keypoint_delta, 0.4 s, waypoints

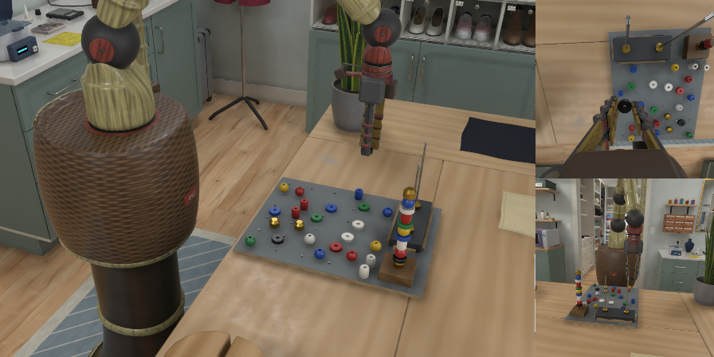R 236 651 1189, -1 100 0, -36 0 -93, 27. Base. Camera 833, 0 53 85, 100 0 0

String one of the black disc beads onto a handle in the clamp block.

R603423452498500490505500508
